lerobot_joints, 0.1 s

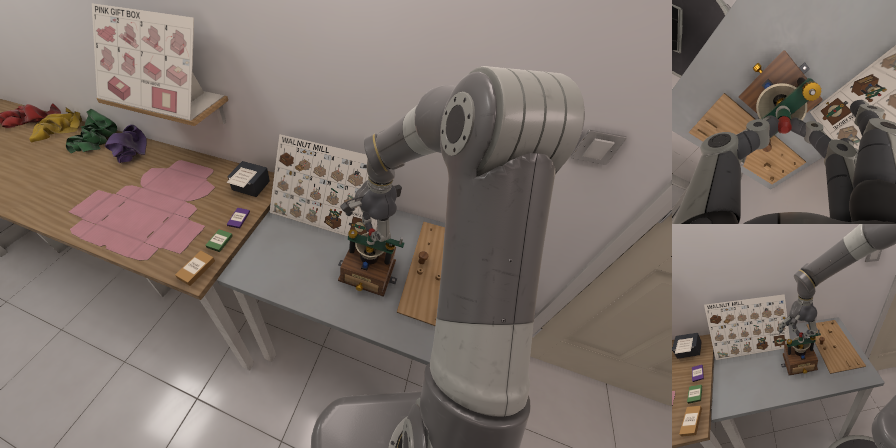R joints 9 31 13 104 -23 51 -25, 609 14 211, 4 1 -100, 94 33 4, 11, tips 0 -18 174, 30 95 176, 0 17 177, -30 95 176. Torso joints 812. Base. Camera 17 152 900, 67 -4 -74, -6 -100 0
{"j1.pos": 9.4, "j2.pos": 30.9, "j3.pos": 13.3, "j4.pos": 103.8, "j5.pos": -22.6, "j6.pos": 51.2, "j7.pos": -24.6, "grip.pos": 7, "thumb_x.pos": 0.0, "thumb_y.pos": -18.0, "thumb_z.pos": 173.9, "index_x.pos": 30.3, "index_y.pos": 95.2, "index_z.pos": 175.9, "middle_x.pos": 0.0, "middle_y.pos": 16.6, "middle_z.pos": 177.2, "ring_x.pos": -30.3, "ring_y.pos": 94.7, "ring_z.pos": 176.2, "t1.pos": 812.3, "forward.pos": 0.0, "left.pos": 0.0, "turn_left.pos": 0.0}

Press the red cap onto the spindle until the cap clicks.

{"j1.pos": 9.4, "j2.pos": 31.3, "j3.pos": 13.4, "j4.pos": 103.7, "j5.pos": -22.8, "j6.pos": 51.3, "j7.pos": -24.6, "grip.pos": 0, "thumb_x.pos": 0.0, "thumb_y.pos": 1.5, "thumb_z.pos": 165.2, "index_x.pos": 30.3, "index_y.pos": 95.8, "index_z.pos": 175.7, "middle_x.pos": 0.0, "middle_y.pos": -15.5, "middle_z.pos": 161.4, "ring_x.pos": -30.3, "ring_y.pos": 94.5, "ring_z.pos": 176.1, "t1.pos": 811.5, "forward.pos": 0.0, "left.pos": 0.0, "turn_left.pos": 0.0}
